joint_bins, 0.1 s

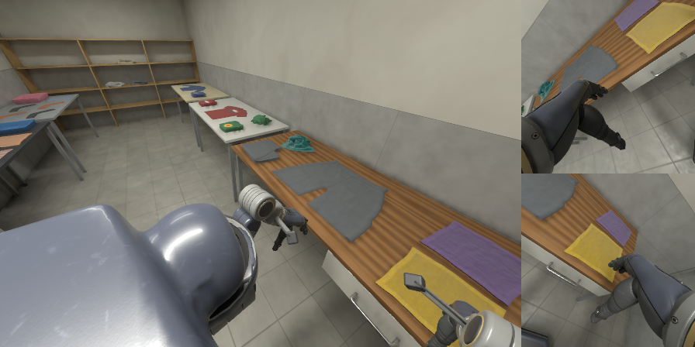R joints -57 34 32 107 -32 -98 9, 468 -23 1005, 0 0 -100, 100 0 0, 96, tips 15 -12 123, 21 106 124, 4 106 125, -13 107 122, -28 104 102. L joints 95 23 -61 131 39 -102 -8, 351 330 1000, 0 0 -100, -100 0 0, 96, tips 15 12 123, 21 -106 124, 4 -106 125, -13 -107 122, -28 -104 102. Torso joints 630. Base. Head 58 35. Camera 79 76 1508, 43 69 -58, 85 -53 0

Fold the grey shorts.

128 128 128 128 128 128 128 255 128 128 128 128 128 128 128 128 128 128 128 128 128 128 128 128 128 128 128 128 128 128 255 128 128 128 128 128 128 128 128 128 128 128 128 128 128 128 128 134 151 127 128 128
